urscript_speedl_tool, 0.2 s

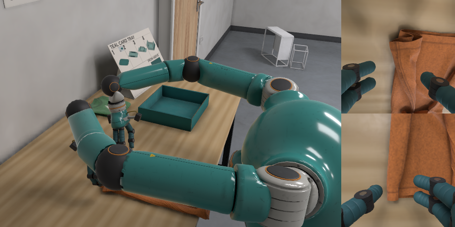R -131 671 944, 22 96 -18, -30 -11 -95, 39, tips 0 -28 146, 12 27 147, -12 27 147. L -178 666 792, 27 96 3, 29 -11 95, 56, tips 0 37 146, 12 -36 147, -12 -36 147. Base. Camera 1548, 2 48 87, 100 -3 0

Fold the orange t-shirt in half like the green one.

speedl(in_tool([-0.050, -0.003, -0.014, 0.05, 0.01, -0.03]), a=5) # right
rq_move(175) # right
set_thumb([0.000, 0.000, 0.000]) # right
set_index([0.000, 0.000, 0.000]) # right
set_middle([0.000, 0.000, 0.000]) # right
speedl(in_tool([0.052, -0.001, -0.011, 0.02, -0.02, 0.01]), a=5) # left
rq_move(135) # left
set_thumb([0.000, 0.000, 0.000]) # left
set_index([0.000, 0.000, 0.000]) # left
set_middle([0.000, 0.000, 0.000]) # left
set_base([0.000, 0.000, 0.00])
